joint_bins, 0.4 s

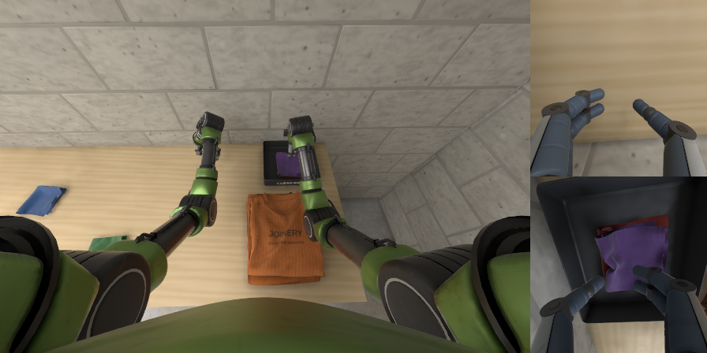R joints -11 26 92 -7 -75 -171, 674 -125 104, 5 0 -100, -100 0 -5, 39, tips 0 -29 145, 12 27 147, -12 27 146. L joints -1 32 76 -40 -98 -108, 662 278 65, 0 0 -100, 17 99 0, 39, tips 0 29 146, 12 -28 147, -12 -27 147. Torso joints 580. Base. Head 0 58. Camera 104 0 771, 53 0 -85, 0 -100 0

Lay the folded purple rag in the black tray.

128 127 129 128 128 128 79 128 128 128 128 128 128 128 128 128 128 128 128 128 128 128 79 128 128 128 128 128 128 128 128 128 128 128 128 128 128 128
